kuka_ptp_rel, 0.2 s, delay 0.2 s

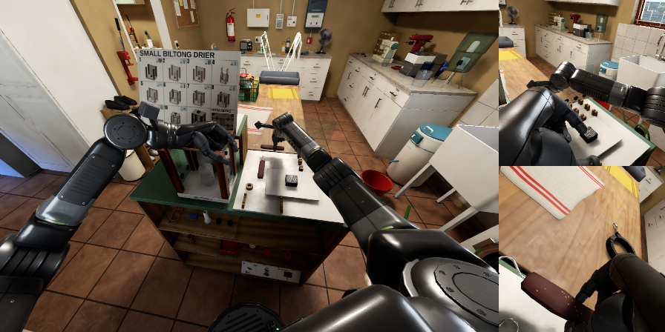R joints 64 27 -40 43 25 -62 36, 698 -395 66, 4 -1 -100, 88 -47 4, 13, tips 15 26 125, 16 63 126, 6 44 66, -10 40 58, -21 40 53. L joints 66 20 -48 99 93 -61 28, 415 -96 305, -42 -61 -67, -67 71 -23, 17, tips 15 -24 125, 16 -69 126, 6 -44 74, -10 -40 66, -21 -39 60. Torso joints 377. Base. Head -20 42. Camera 74 -29 576, 69 -25 -68, -34 -94 0

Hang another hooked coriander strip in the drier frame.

R: PTP_REL {A1 -6.23, A2 5.37, A3 3.87, A4 12.12, A5 10.71, A6 -0.69, A7 -7.38}
R: GRIP(0.0)
R: SET_middle({middle_x 0.0, middle_y 0.5, middle_z -1.1})
R: SET_ring({ring_x -0.4, ring_y 0.9, ring_z -1.2})
L: PTP_REL {A1 0.24, A2 -1.56, A3 -0.96, A4 -0.01, A5 -0.91, A6 0.21, A7 1.65}
